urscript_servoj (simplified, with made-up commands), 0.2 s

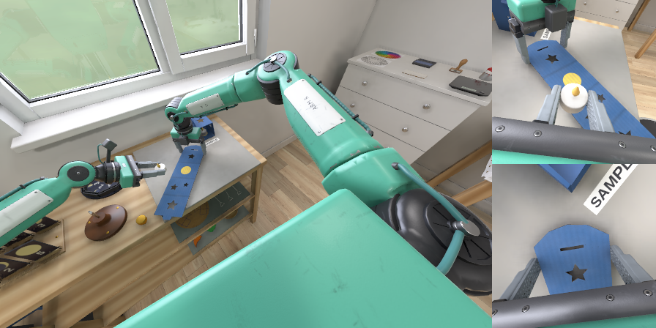R joints 98 14 -121 70 -73 66 -96, 702 -84 31, 1 -1 -100, -56 -83 0, 99. L joints 68 46 -81 102 111 -37 135, 603 57 97, 14 -84 -53, -99 -17 1, 36. Torso joints 542. Base. Camera 124 -37 568, 56 -32 -77, -49 -87 0
right: servoj([1.7076, 0.2473, -2.1050, 1.2188, -1.2657, 1.1535, -1.6696])
right: rq_move(25)
left: servoj([1.1916, 0.7987, -1.4078, 1.7756, 1.9377, -0.6512, 2.3611])
left: rq_move(171)
set_torso([0.542])
set_base([0.000, 0.000, 0.0000])

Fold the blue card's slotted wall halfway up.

right: servoj([1.7406, 0.2515, -2.0877, 1.3049, -1.2789, 1.1659, -1.7155])
right: rq_move(35)
left: servoj([1.1920, 0.7988, -1.4089, 1.7782, 1.9351, -0.6490, 2.3639])
left: rq_move(181)
set_base([0.000, 0.000, -0.0001])
